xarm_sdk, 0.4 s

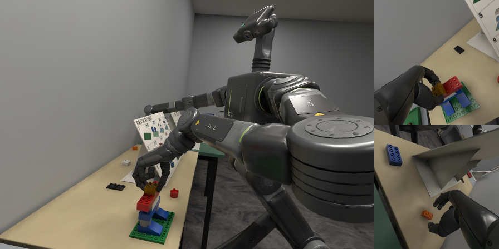R 419 -540 46, 16 4 -99, -24 97 0, 42, tips 15 18 124, 24 75 125, 6 75 125, -10 41 66, -21 39 60. L 370 181 119, 1 0 -100, -95 30 -2, 25, tips 15 -25 124, 23 -66 124, 7 -66 124, -10 -42 56, -22 -42 51. Base. Camera 362 688 390, -15 -98 -16, -99 13 10
right.set_servo_cartesian([419.3, -540.0, 45.8, 179.8, 9.5, -166.2])
right.set_gripper_position(373)
right.move_thumb(15.2, 18.0, 124.1)
right.move_index(24.0, 74.9, 125.1)
right.move_middle(6.2, 75.3, 124.8)
right.move_ring(-9.9, 40.7, 66.1)
right.move_little(-21.5, 39.3, 59.5)
left.set_servo_cartesian([370.1, 181.2, 118.6, -179.1, 0.0, -107.4])
left.set_gripper_position(224)
left.move_thumb(15.2, -25.5, 124.4)
left.move_index(23.2, -65.9, 124.2)
left.move_middle(7.2, -65.7, 124.2)
left.move_ring(-9.6, -42.0, 56.0)
left.move_little(-21.9, -42.0, 50.6)
base.move(0.0, 0.0, 0.0)

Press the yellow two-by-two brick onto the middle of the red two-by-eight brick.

right.set_servo_cartesian([414.2, -542.5, 24.9, 179.7, 9.6, -161.0])
right.set_gripper_position(262)
right.move_thumb(15.3, 24.7, 124.1)
right.move_index(24.0, 67.9, 125.1)
right.move_middle(6.1, 68.2, 124.8)
right.move_ring(-9.9, 40.6, 65.7)
right.move_little(-20.9, 39.3, 58.9)
left.set_servo_cartesian([369.8, 182.9, 117.0, -179.9, 0.1, -107.3])
left.set_gripper_position(253)
left.move_thumb(15.2, -24.3, 124.4)
left.move_index(23.3, -68.0, 125.0)
left.move_middle(7.0, -66.9, 124.3)
left.move_ring(-9.7, -42.2, 55.9)
left.move_little(-21.3, -41.2, 51.1)
base.move(0.1, 0.2, 0.0)
